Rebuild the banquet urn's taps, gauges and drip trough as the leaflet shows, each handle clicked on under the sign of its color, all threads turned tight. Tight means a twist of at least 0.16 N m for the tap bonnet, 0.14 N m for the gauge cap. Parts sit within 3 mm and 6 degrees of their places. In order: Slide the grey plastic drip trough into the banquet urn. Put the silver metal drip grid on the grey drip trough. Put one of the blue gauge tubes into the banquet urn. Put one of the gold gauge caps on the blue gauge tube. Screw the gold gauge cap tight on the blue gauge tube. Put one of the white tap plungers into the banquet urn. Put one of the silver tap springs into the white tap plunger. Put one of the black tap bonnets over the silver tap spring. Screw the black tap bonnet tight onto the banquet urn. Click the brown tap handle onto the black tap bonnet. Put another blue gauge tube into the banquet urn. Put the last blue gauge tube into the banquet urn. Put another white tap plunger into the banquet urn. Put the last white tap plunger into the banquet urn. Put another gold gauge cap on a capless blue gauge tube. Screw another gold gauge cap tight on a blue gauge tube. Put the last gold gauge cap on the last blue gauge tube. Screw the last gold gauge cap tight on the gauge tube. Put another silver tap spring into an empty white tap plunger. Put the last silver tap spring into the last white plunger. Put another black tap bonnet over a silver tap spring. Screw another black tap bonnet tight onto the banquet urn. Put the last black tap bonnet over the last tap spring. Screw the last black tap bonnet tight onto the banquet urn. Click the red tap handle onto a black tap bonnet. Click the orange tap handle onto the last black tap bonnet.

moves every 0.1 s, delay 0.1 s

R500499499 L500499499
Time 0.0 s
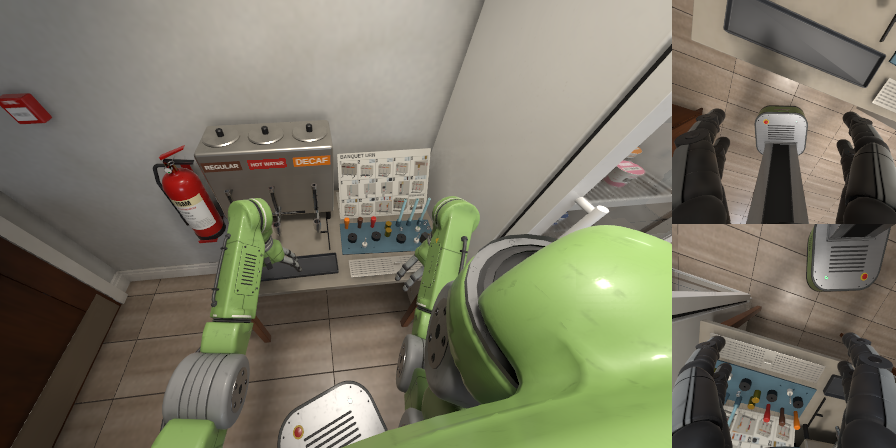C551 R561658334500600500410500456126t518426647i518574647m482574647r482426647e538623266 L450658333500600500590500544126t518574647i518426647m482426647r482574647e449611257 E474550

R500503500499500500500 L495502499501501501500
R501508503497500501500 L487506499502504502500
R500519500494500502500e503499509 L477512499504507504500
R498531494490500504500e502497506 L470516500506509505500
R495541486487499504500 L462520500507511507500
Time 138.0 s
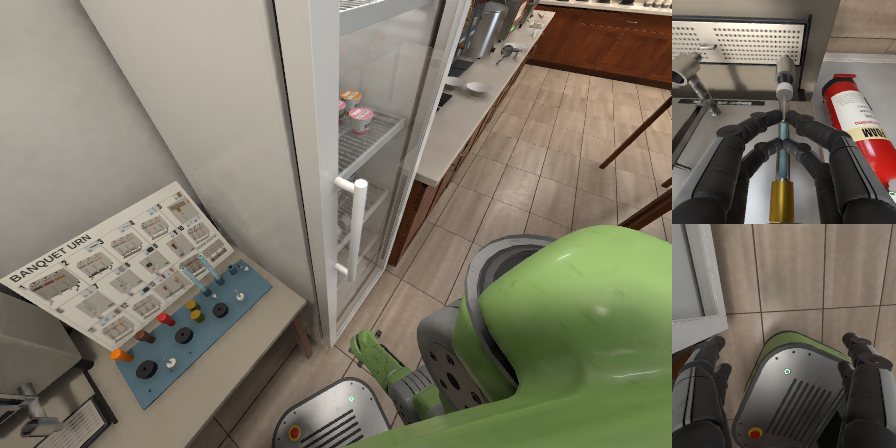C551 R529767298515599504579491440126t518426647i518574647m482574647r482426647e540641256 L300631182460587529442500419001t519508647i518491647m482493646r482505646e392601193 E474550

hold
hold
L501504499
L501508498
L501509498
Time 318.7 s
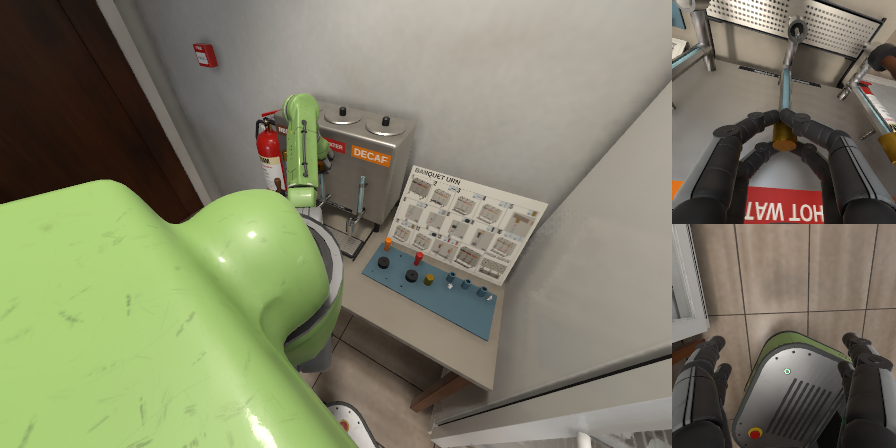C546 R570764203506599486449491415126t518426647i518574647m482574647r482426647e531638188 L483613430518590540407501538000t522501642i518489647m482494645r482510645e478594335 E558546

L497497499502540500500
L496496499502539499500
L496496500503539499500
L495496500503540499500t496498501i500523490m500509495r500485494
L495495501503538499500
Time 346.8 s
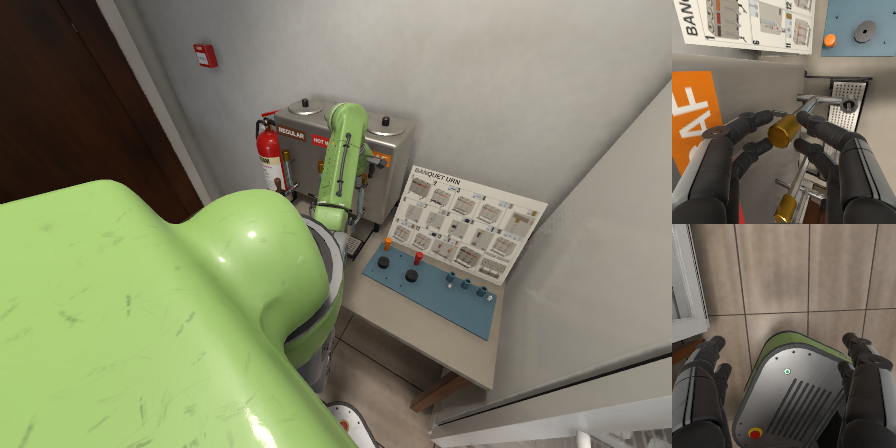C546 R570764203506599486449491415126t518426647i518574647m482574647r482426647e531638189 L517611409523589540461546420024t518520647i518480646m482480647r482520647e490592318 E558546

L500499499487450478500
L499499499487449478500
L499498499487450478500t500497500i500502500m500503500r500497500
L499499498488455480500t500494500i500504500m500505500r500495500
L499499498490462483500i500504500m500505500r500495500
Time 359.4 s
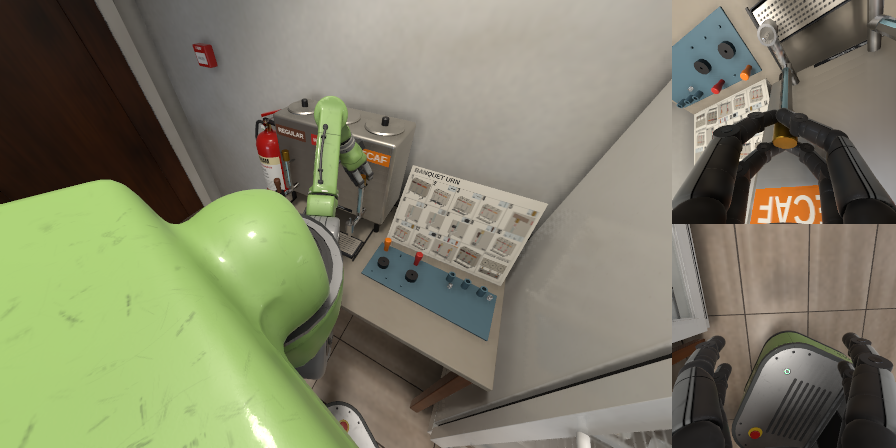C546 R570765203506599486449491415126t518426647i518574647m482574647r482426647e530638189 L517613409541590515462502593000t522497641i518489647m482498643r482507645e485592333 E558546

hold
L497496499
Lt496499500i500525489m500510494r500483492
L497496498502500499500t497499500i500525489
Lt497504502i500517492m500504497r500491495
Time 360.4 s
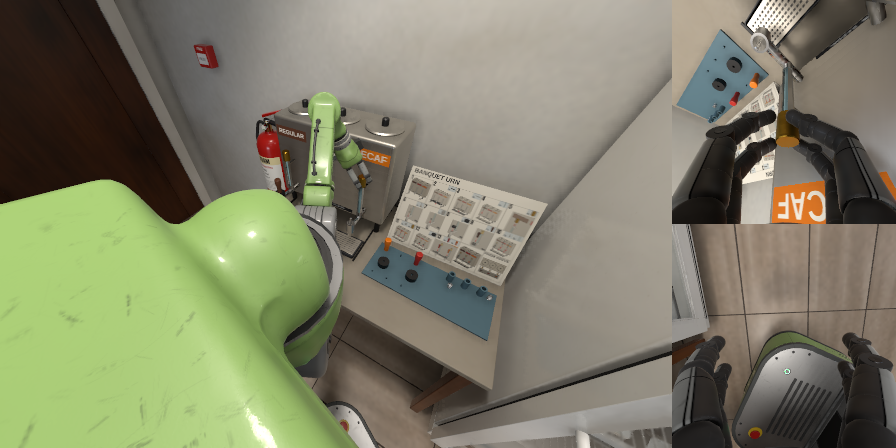C546 R570765203506599486449491415126t518426647i518574647m482574647r482426647e531638189 L517612410544589511475500597023t520520647i518481646m482480647r482521647e485591334 E558546

Lt499504500m500499500r500502500
L500498499t499496500r500498500
L500489498t500494499
L500479497m500501500e501490504
L501471492501499501500e502483497
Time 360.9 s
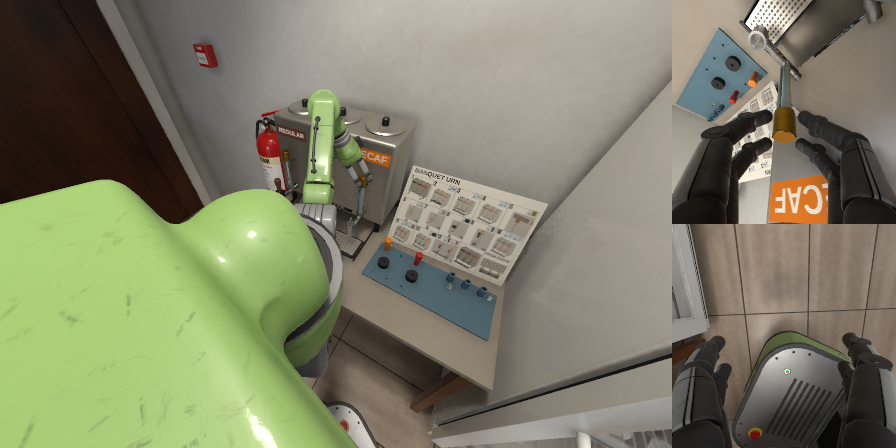C546 R570765203506599486449491415126t518426647i518574647m482574647r482426647e531638189 L517610410544589511475500597027t518522647i518479646m482478647r482522647e485590334 E558546

Re499501500 L503469486502497502500t500498500i500501500m500501500r500499500e503479488
L508477484501491501500t500497499i500505498m500505498r500495498e505489483
L512490484500485500500t500499500i500501500m500501500r500499500e507505483
L513497486500482499500e508511482
Re502498501 L513501488500481499500
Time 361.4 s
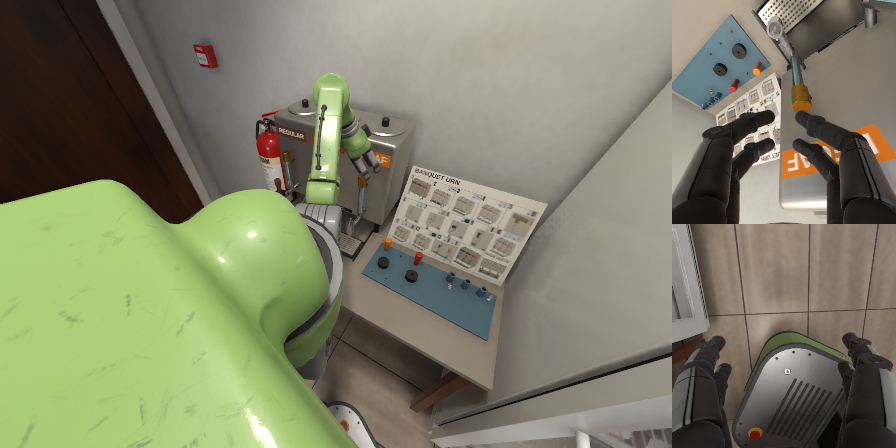C546 R570764203506599486449491415126t518426647i518574647m482574647r482426647e530639189 L521600403540589521457498590023t519520646i518481646m482481646r482519646e488586327 E558546

L513502488499481498500e508514484
L513504488499480498500
L513506487498480498500
L513505487498481497500
L513507488498481497500
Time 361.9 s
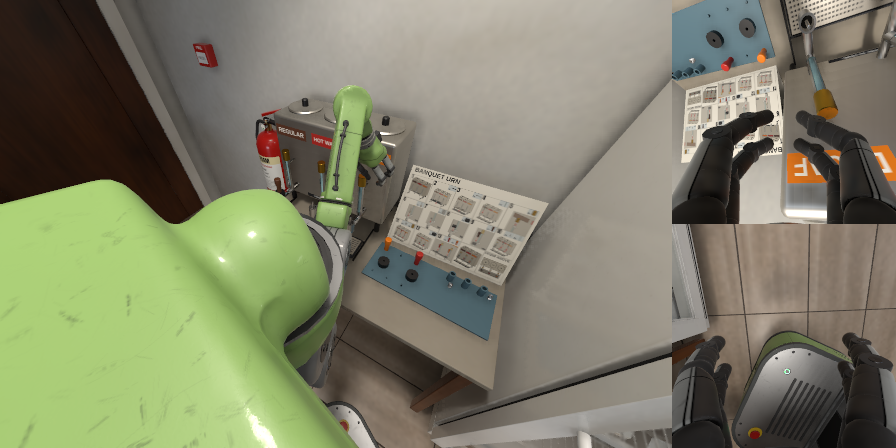C546 R570764203506599486449491415126t518426647i518574647m482574647r482426647e530638189 L528602398534588533428502569023t519520646i518481646m482480647r482520647e492593318 E558546

L513509488498481497500
L513510488497481497500
L513510488497481497500
L513512488497481497500
L513512488497481496500
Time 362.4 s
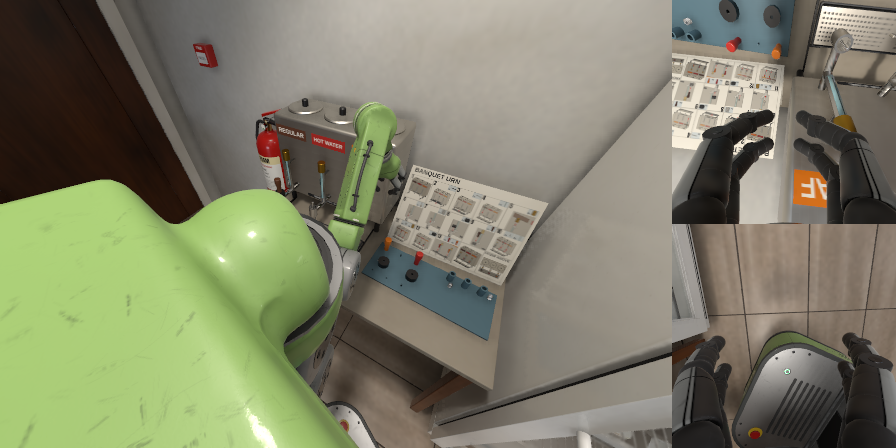C546 R570764203506599486449491415126t518426647i518574647m482574647r482426647e530638189 L535607393527588539410508543024t519520646i518480646m482480647r482520647e495597312 E558546

L513512488497481496500
L513513488497481497500
L513514488497481497500
L513513488497481497500
L513513488497481497500
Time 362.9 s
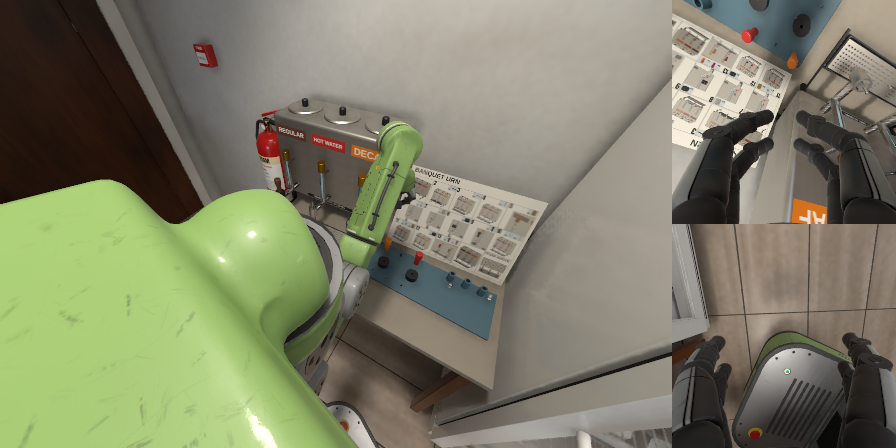C546 R570764203506599486449491415126t518426647i518574647m482574647r482426647e530638189 L541614388518589542402516509024t519520646i518480646m482480647r482520647e498600306 E558546

L513513489497481497500
L513513489497481497500
L513513489497481497500
L513514488497481497500
L513514488497481497500
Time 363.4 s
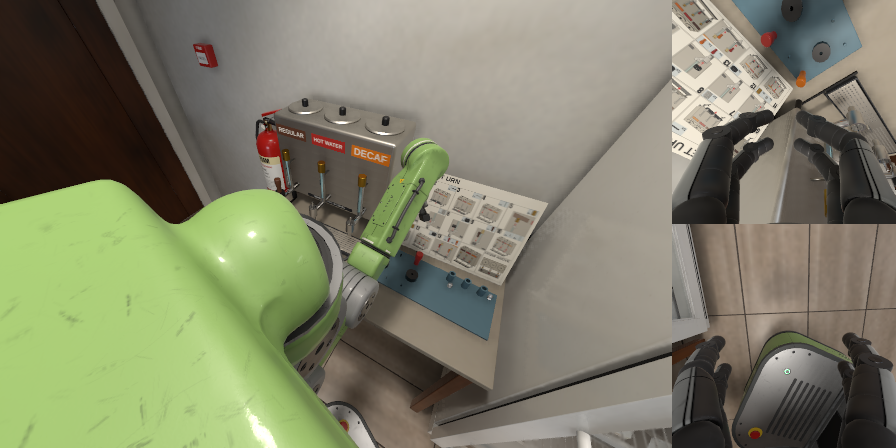C546 R570764203506599486449491415126t518426647i518574647m482574647r482426647e530638189 L548621383508590542405520474024t519520646i518480646m482480647r482520647e502601302 E558546

L513513488497481498500
L513513489497481498500
L512513489497481497500
L512514489497481497500
L513514489497481497500
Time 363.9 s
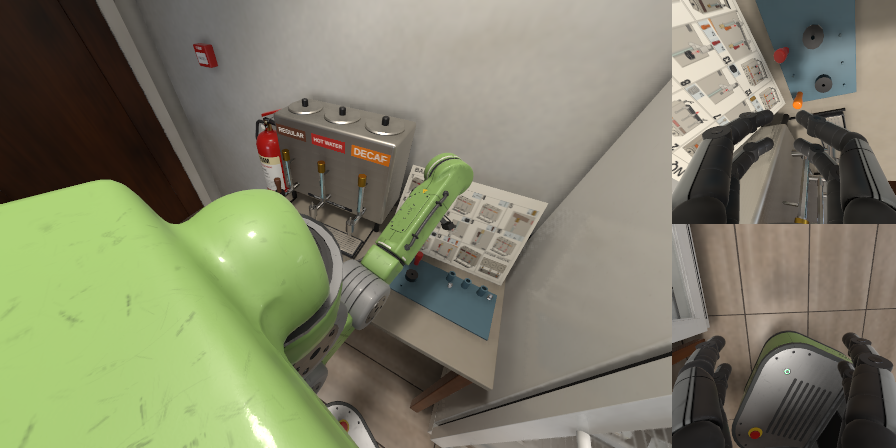C546 R570764203506599486449491415126t518426647i518574647m482574647r482426647e530638189 L555629377498592538421522443024t519520646i518480646m482480647r482520647e506600301 E558546

L513514489496481498500
L513513489497481498500
L513514489497481497500
L513514489497481497500
L512514489497481497500
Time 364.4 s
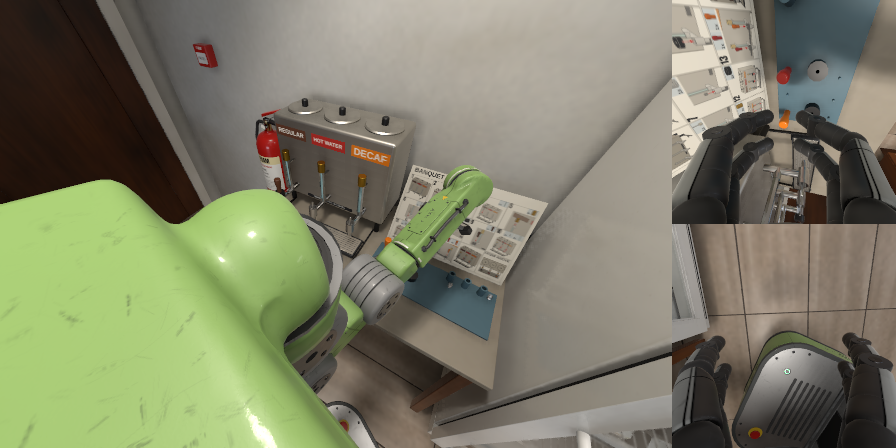C546 R570764203506599486449491415126t518426647i518574647m482574647r482426647e530638189 L562637372490595531447521418024t519520646i518480646m482480647r482520647e512597302 E558546

L513514489497481498500
L513514489497481498500
L513513489497481497500
L512514489497481497500
L512514489497481497500
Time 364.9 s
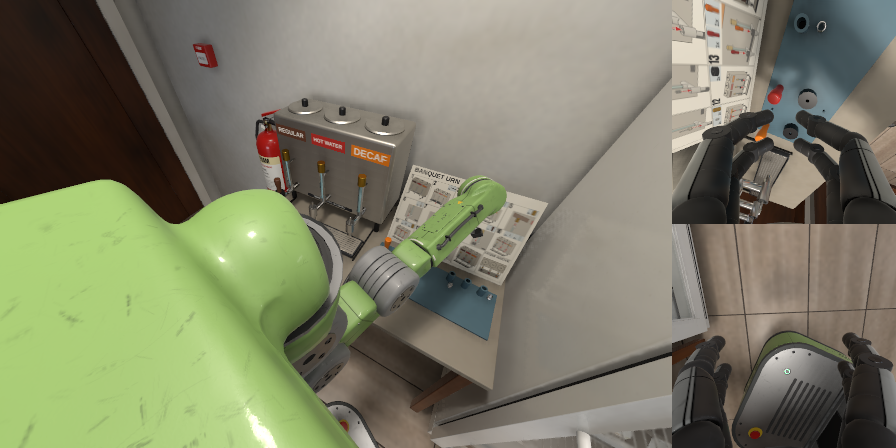C546 R570764203506599486449491415126t518426647i518574647m482574647r482426647e530638189 L569644366484597521479517404024t519520646i518480646m482480647r482520647e518594305 E558546

L512513490497481498500
L512513489497481498500
L513513489497480497500
L512514489497480497500
L512513490497481498500
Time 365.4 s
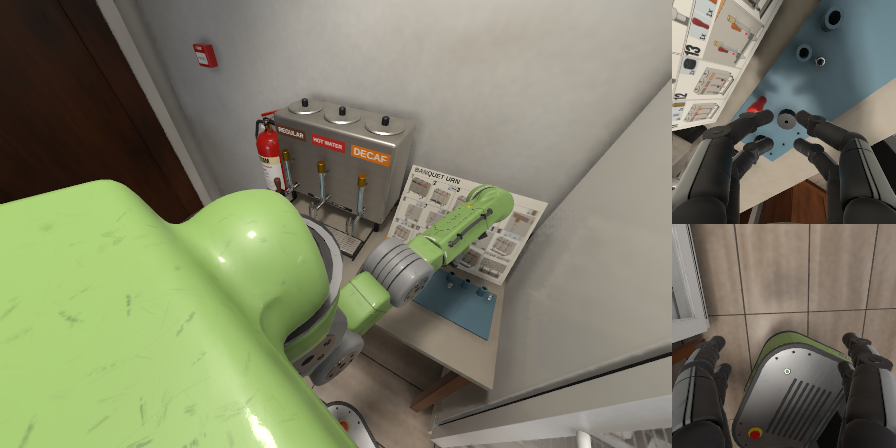C546 R570764203506599486449491415126t518426647i518574647m482574647r482426647e530638189 L576653360483598508518512402024t519520646i518480646m482480647r482520647e525591308 E558546

L512513490497481498500
L512513489496481498500
L512514489496481498500
L512513489497481498500
L511513490497481498500
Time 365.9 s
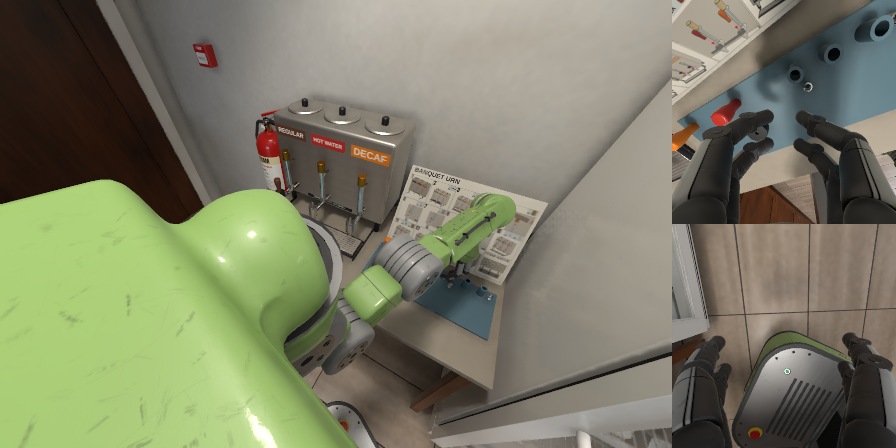C546 R570764203506599486449491415126t518426647i518574647m482574647r482426647e530638189 L582660355484599497548505412024t519520646i518480646m482480647r482520647e530591311 E558546

L511512490497483498500
L510511491497486499500
L509509491498489500500
L508508493498493500500
L506507493
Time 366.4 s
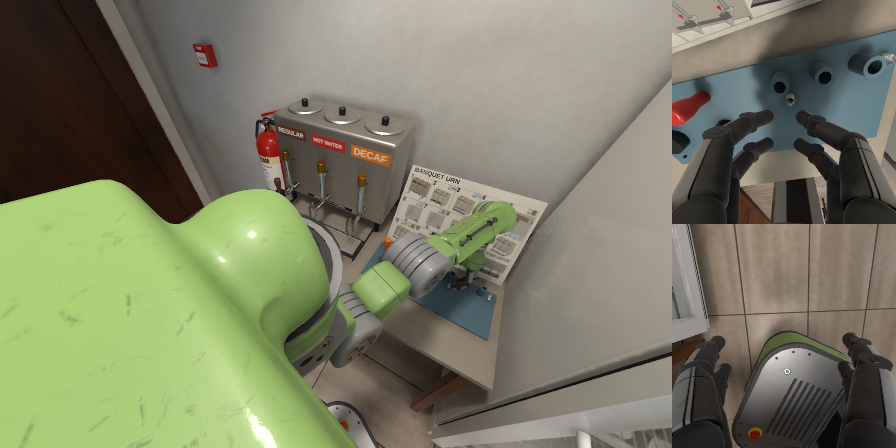C546 R570764203506599486449491415126t518426647i518574647m482574647r482426647e530638189 L588666350487598489569501428024t519520646i518480646m482480647r482520647e534592312 E558546

L503504496
hold
hold
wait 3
L499500500
L499500500500499500500
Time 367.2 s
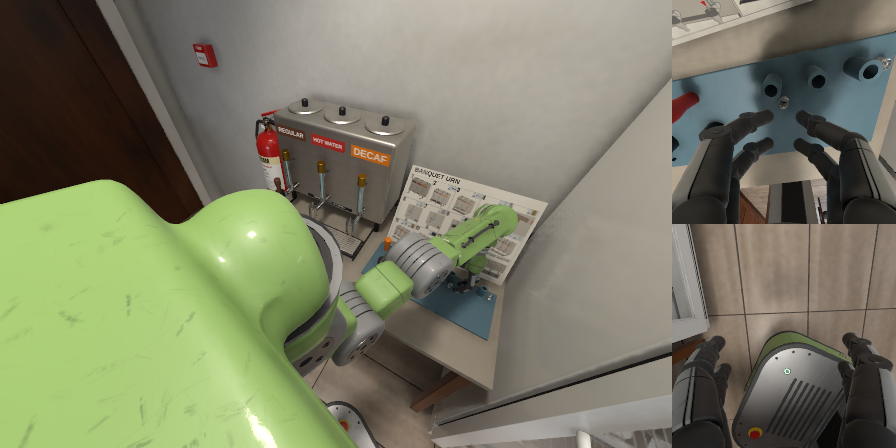C546 R570764203506599486449491415126t518426647i518574647m482574647r482426647e530638189 L590668349487598488570500428024t519520646i518480646m482480647r482520647e535593313 E558546

hold
hold
L499505499t500498500i500501500m500501500r500499500
L499512499t500497500i500505499m500505499r500495499
L498516499t500499500i500501500m500501500r500499500
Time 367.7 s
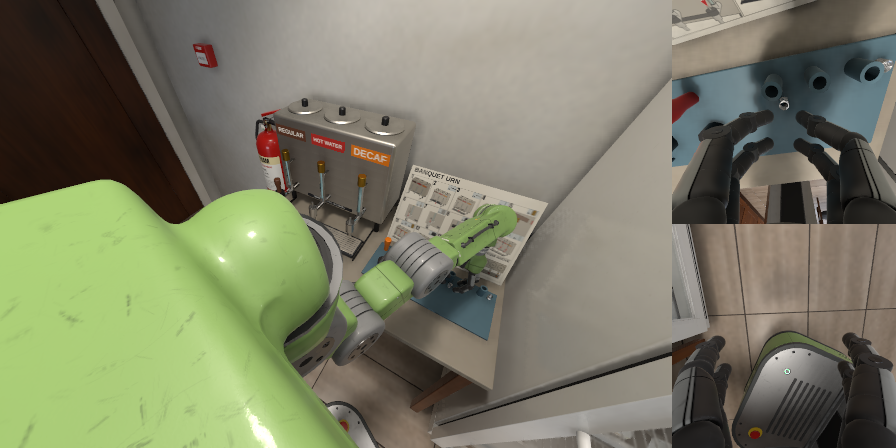C546 R570764203506599486449491415126t518426647i518574647m482574647r482426647e530638189 L590669349487598488570500429022t519519646i518481646m482481647r482519647e535594313 E558546

L499515500t500498499i500504499m500504499r500495499
L499512500t500501500i500498500m500499500r500501500
L499508500i500498501
Lt500501501i500498501m500498501
hold
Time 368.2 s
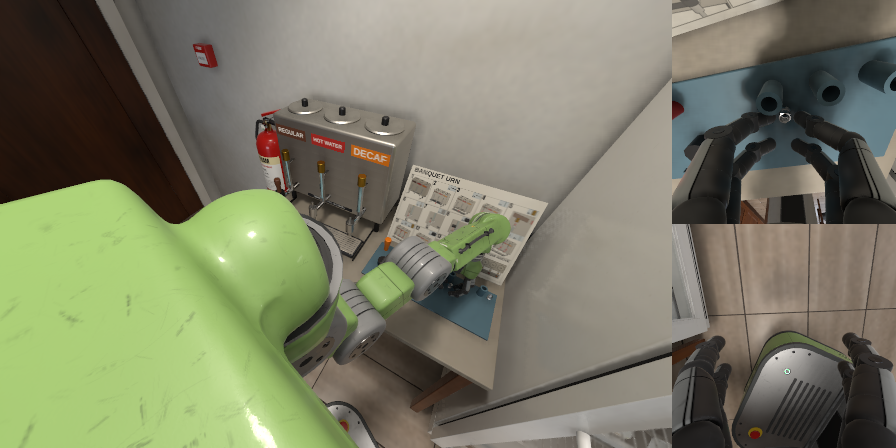C546 R570764203506599486449491415126t518426647i518574647m482574647r482426647e530638189 L589676349487598488570500429020t519518646i518482646m482483646r482517646e536597313 E558546

hold
Lt500497500i500503500m500503500r500498500
Lt500495500i500505500m500506500r500496500
Lt500495500i500505500
Lt500495500i500505500m500506500r500496500
Lt500495500i500505500m500505500r500496501
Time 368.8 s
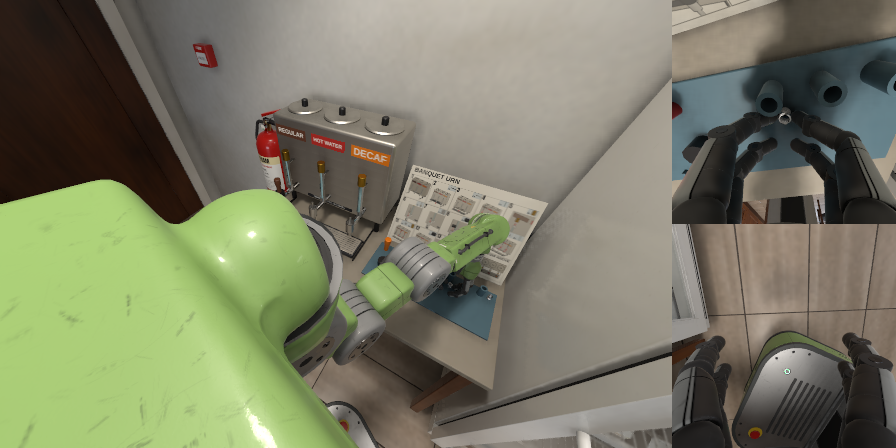C546 R570764203506599486449491415126t518426647i518574647m482574647r482426647e530638189 L589676349487598488570500429013t519514647i518485647m482486647r482515646e536597313 E558546

Lt500499500i500501500r500496501
Lt500497499i500504499m500503499r500498500
L499500499t500494497i500509496m500506497r500495497
L499499499
L499493499t500493498i500509497m500505498r500496498
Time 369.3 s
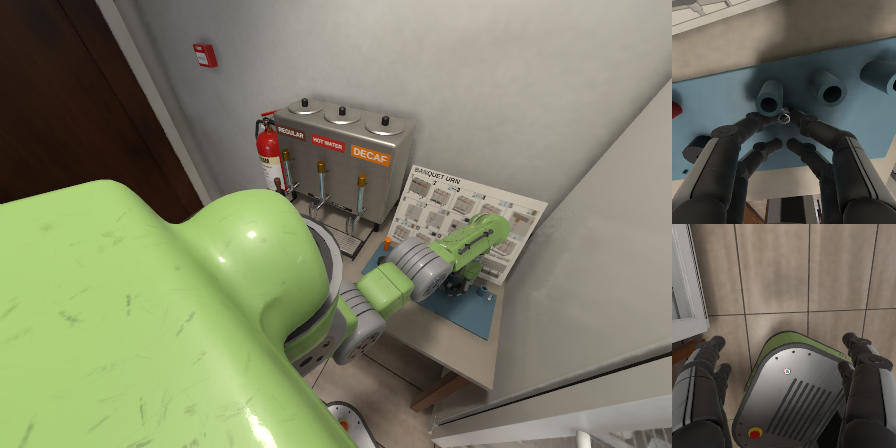C546 R570764203506599486449491415126t518426647i518574647m482574647r482426647e530638189 L589676349487598488570500429009t519512647i518487647m482492646r482510646e536597313 E558546

L500487499
L500481499
L499480499
L499482500
L499487500
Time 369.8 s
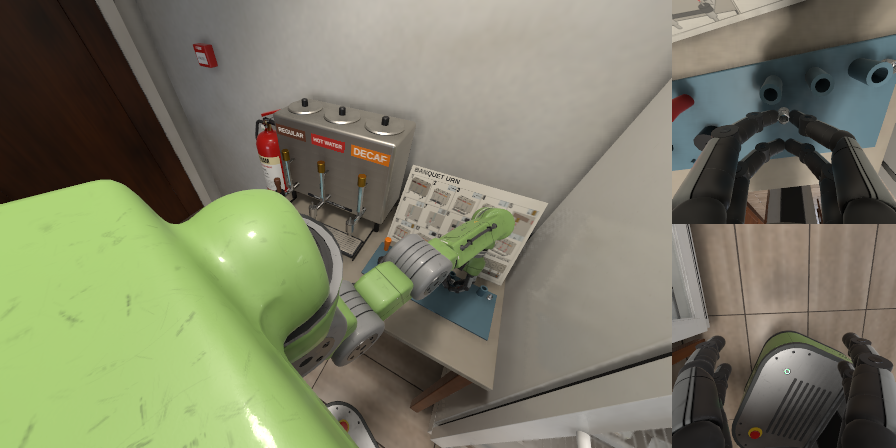C546 R570764203506599486449491415126t518426647i518574647m482574647r482426647e530638189 L590669349487599488570500429009t519511647i518487647m482495645r482508645e535594313 E558546

L499492500
hold
hold
hold
L492497504501501499500
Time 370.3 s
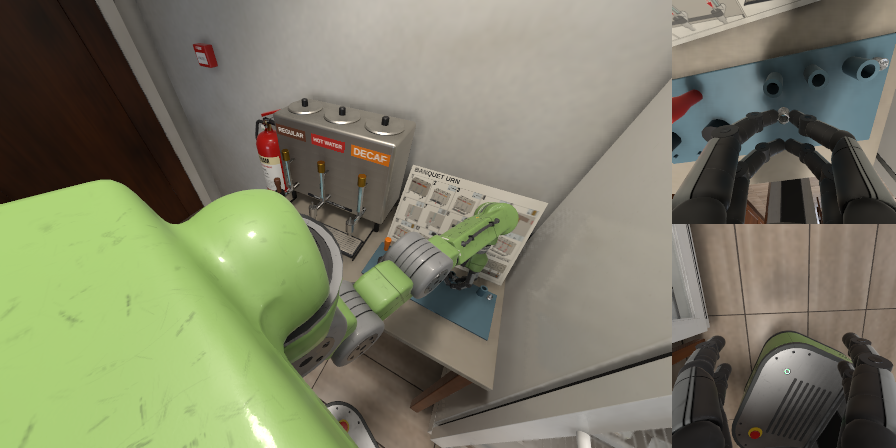C546 R570764203506599486449491415126t518426647i518574647m482574647r482426647e530638189 L589666349487598488570500429009t519511647i518487647m482495645r482508645e535592313 E558546

L485495509502503498500
L481494513502508498500
L480493513502513498500
L478492515503516499500
L476492516503518499500
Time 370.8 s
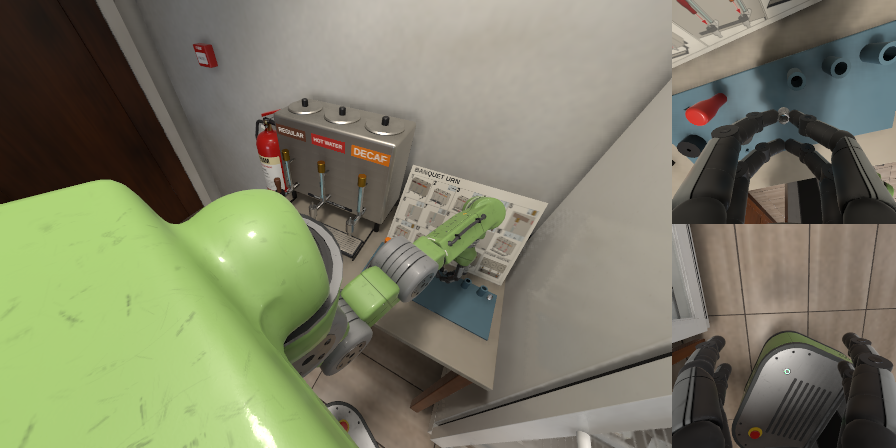C546 R570764203506599486449491415126t518426647i518574647m482574647r482426647e530638189 L582664355489599493560501420008t519511647i518487647m482495645r482508645e529595312 E558546

L476491517503519500500
L475491517503520500500
L475490516503520501500
L474490516503520501500
L475490516503519501500
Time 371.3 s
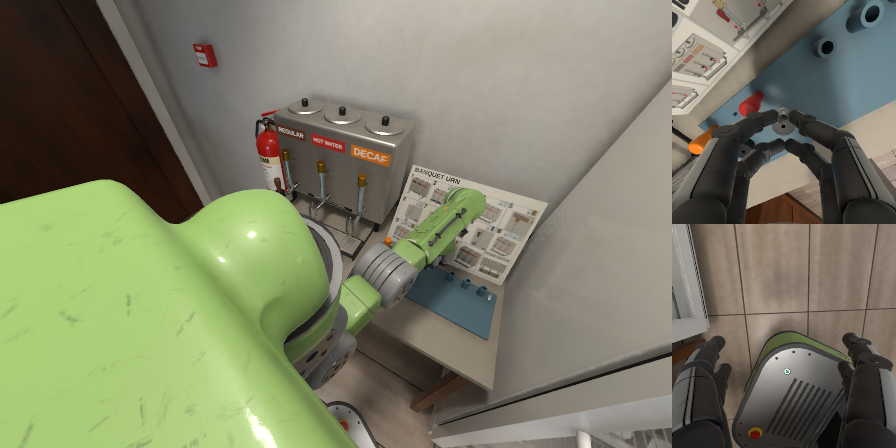C546 R570764203506599486449491415126t518426647i518574647m482574647r482426647e530638189 L569659364489599502529505404008t519511647i518487647m482495645r482508645e520598310 E558546

L474490515503519502500
L474489515504520502500
L475489515504520502500
L475489515503519502500
L475489515503519503500
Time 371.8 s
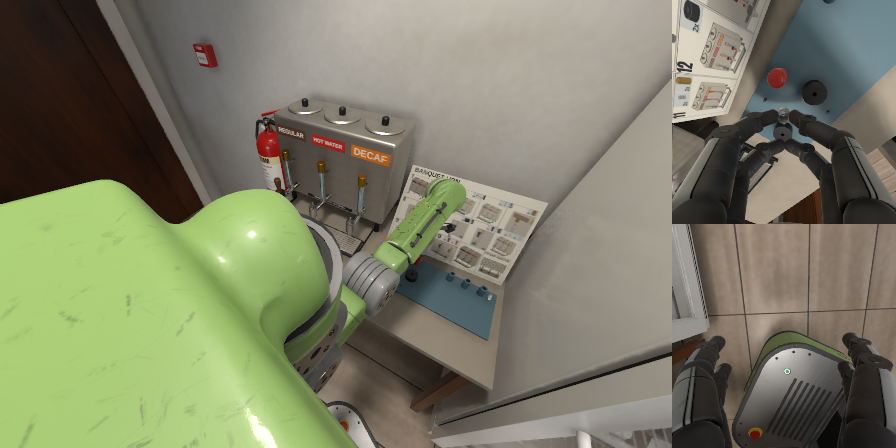C546 R570764203506599486449491415126t518426647i518574647m482574647r482426647e530638189 L556654372489599512493511401008t519511647i518487647m482495645r482508645e512602308 E558546

L474488515504519503500
L474488515504519503500
L475488514503519502500
L475488514503519503500
L474488513503520503500
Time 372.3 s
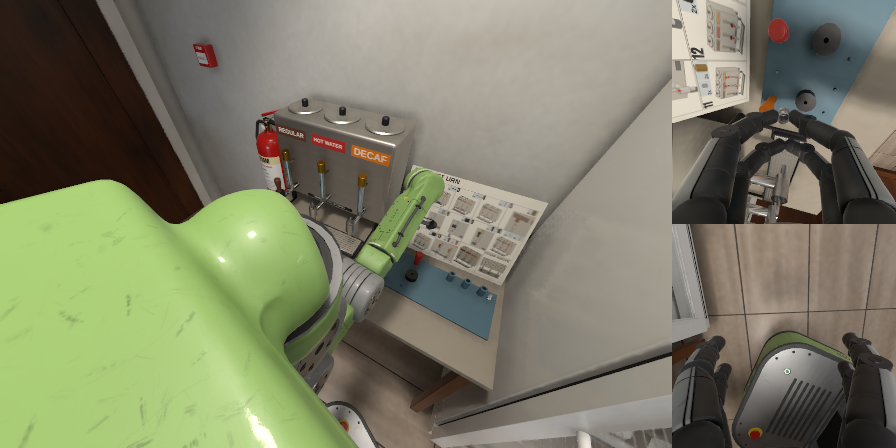C546 R570764203506599486449491415126t518426647i518574647m482574647r482426647e530638189 L542647381491597522456516411008t519511647i518487647m482495645r482508645e504606307 E558546

L474488513504520503500
L474487512504519503500
L474486512503519504500
L474486511503519504500
L473486510503519504500
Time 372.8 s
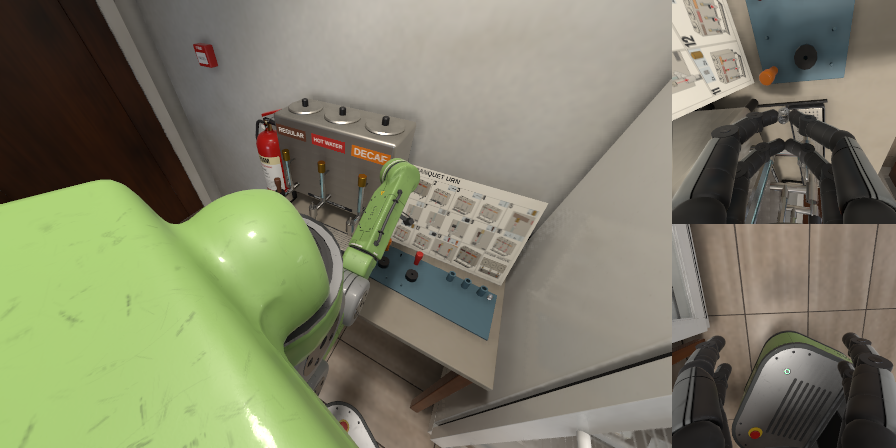C546 R570764203506599486449491415126t518426647i518574647m482574647r482426647e530638189 L528641388495595530428517433008t519511647i518487647m482495645r482508645e498609306 E558546

L473486508503519504500
L473486507502519504500
L472486507502519504500
L472486507502519504500
L472488507501519505500
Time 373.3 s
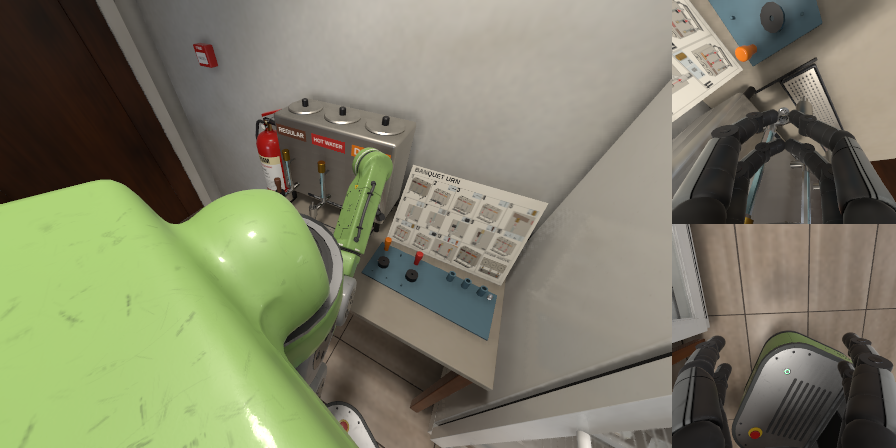C546 R570764203506599486449491415126t518426647i518574647m482574647r482426647e530638189 L516634392499594535410514460008t519511647i518487647m482495645r482508645e493610306 E558546

L472490509501519505500
L472493511500519505500
L472496513500519505500
L473498515500519505500
L474499516499519504500
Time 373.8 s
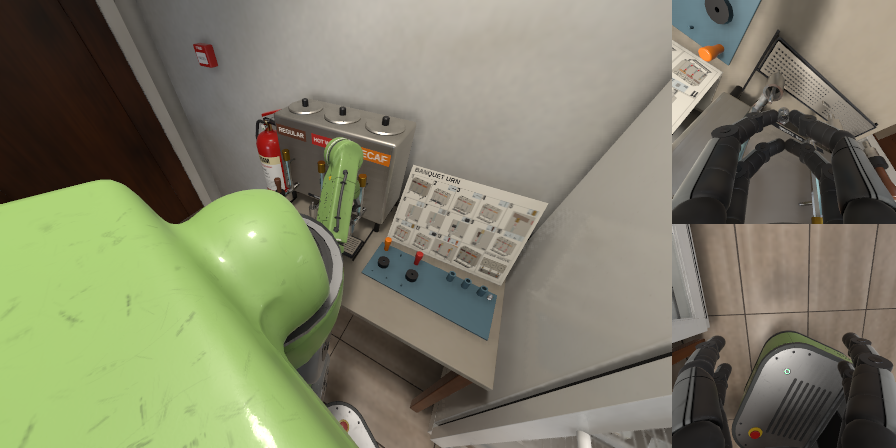C546 R570764203506599486449491415126t518426647i518574647m482574647r482426647e530638189 L501631398503594535400506493008t519511647i518487647m482495645r482508645e488609309 E558546

L475500517498519504500
L475500519498519504500
L475500520497519504500
L475500520497519504500
L476499520496518504500
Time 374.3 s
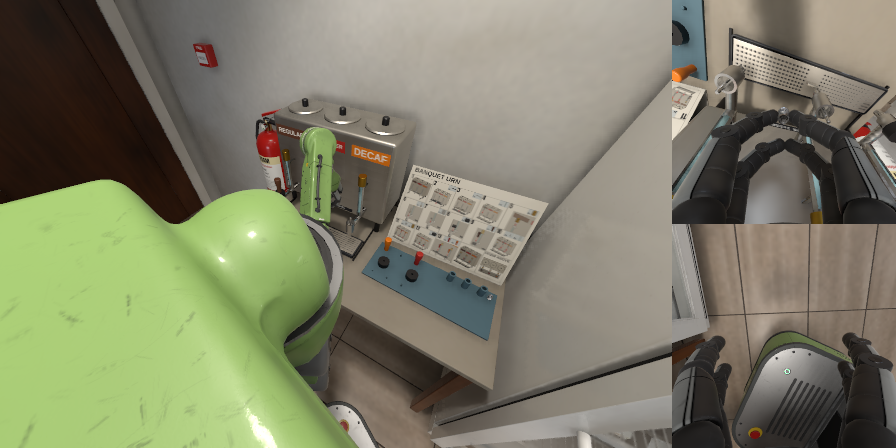C546 R570764203506599486449491415126t518426647i518574647m482574647r482426647e530638189 L488632408508596527404500528008t519511647i518487647m482495645r482508645e483606320 E558546

L478498519496517503500
L481498517496513502500
L483499514496510502500
L487499511497505502500
L490499508497501501500
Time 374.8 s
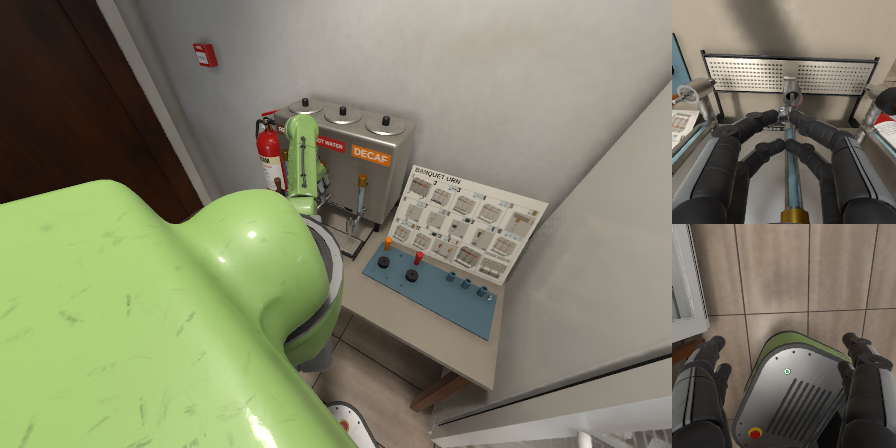C546 R570764203506599486449491415126t518426647i518574647m482574647r482426647e530638188 L478632417510598516414500551008t519511647i518487647m482495645r482508645e478598333 E558546

L494499504
hold
hold
hold
hold
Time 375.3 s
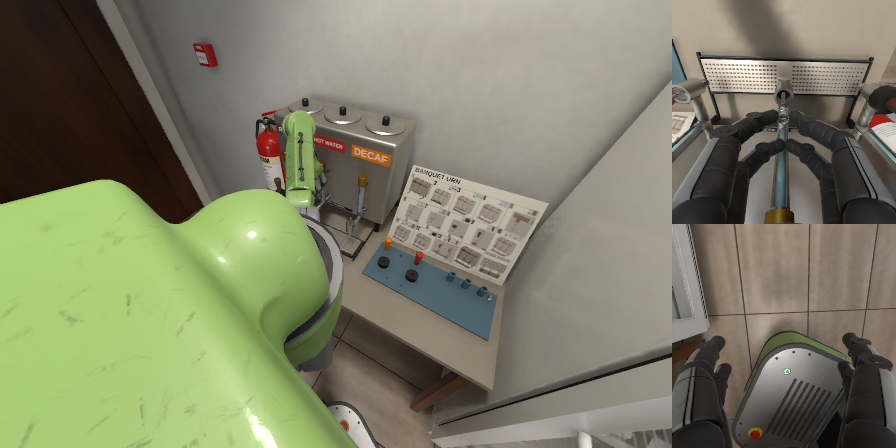C546 R570764203506599486449491415126t518426647i518574647m482574647r482426647e530638189 L476632419509599514414501551008t519511647i518487647m482495645r482508645e477595337 E558546

hold
L500498498
hold
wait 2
L500505499
L501510499
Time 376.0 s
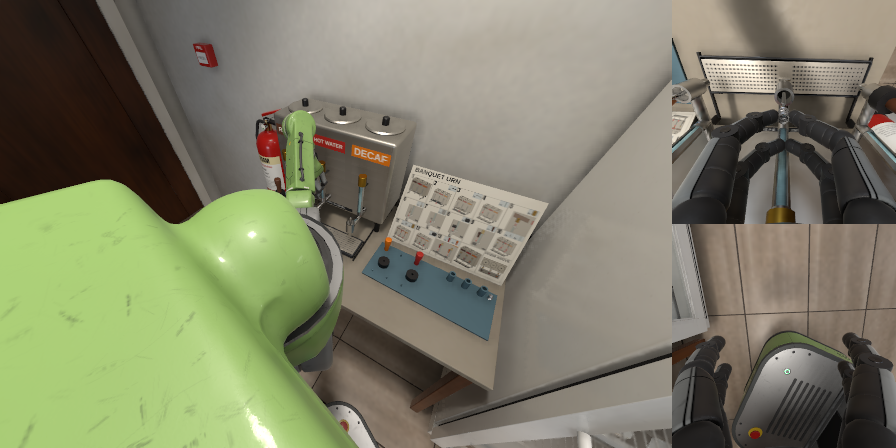C546 R570764203506599486449491415126t518426647i518574647m482574647r482426647e530638189 L476632419509599515414500551008t519511647i518487647m482495645r482508645e477595337 E558546

L501512498
L500508499
L500507499
L499506499
L500504498
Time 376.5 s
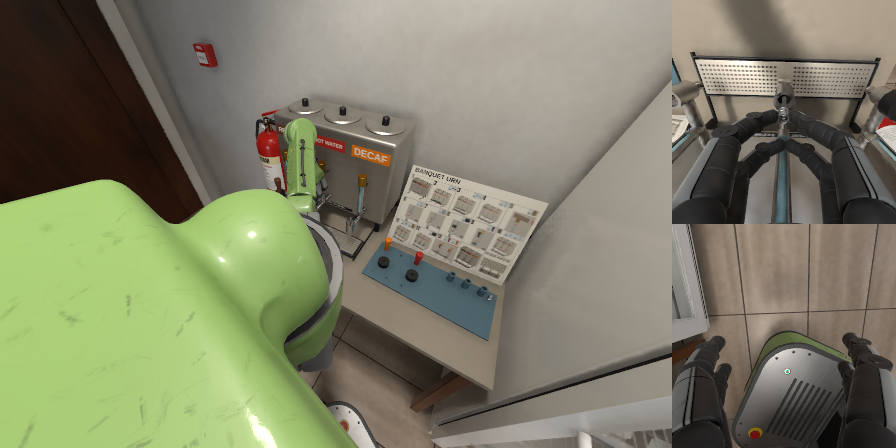C546 R570764203506599486449491415126t518426647i518574647m482574647r482426647e530638189 L477638419509599514414500551008t519511647i518487647m482495645r482508645e477599336 E558546

hold
hold
hold
L499505499
L499512498
L499513498
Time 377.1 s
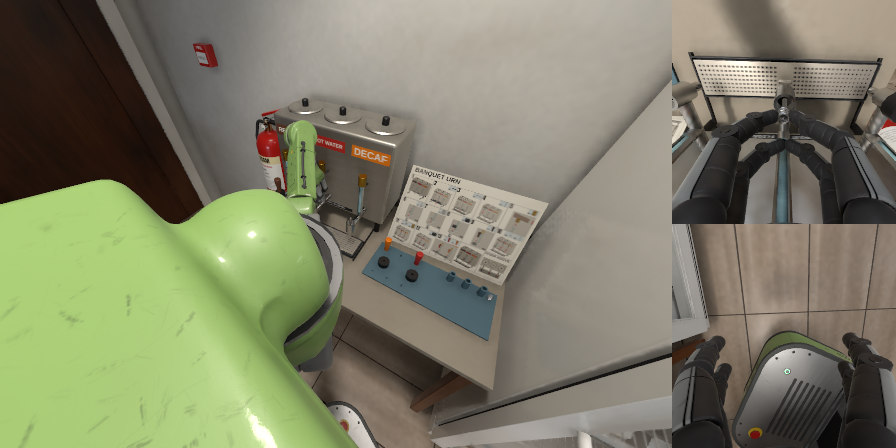C546 R570764203506599486449491415126t518426647i518574647m482574647r482426647e530638189 L477639419509599515414500551008t519511647i518487647m482495645r482508645e477600336 E558546

L500509498
L500504498
hold
L500501499
hold
